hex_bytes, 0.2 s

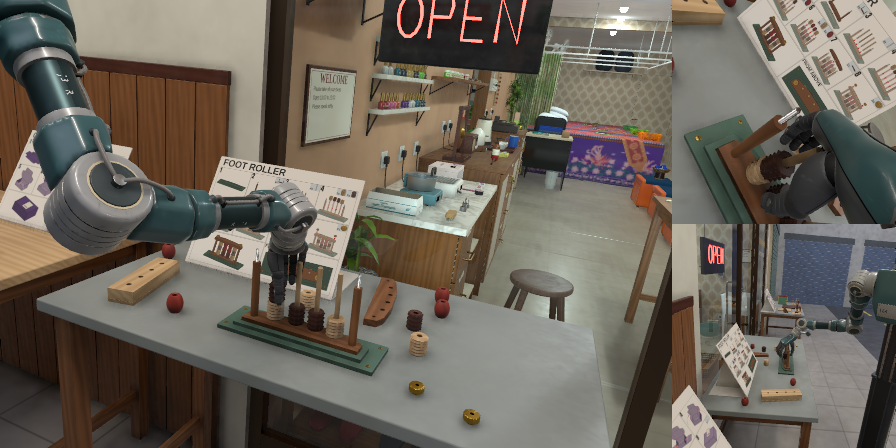R -76 414 924, 4 100 3, -12 -2 99, 63, tips 15 8 124, 21 85 125, 3 85 125, -13 86 122, -27 86 110. Base. Camera 504, 3 28 96, 100 -9 0

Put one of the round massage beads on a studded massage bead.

8008008008008008005AC80080080080080080080C7FD800800800800800800800800800800
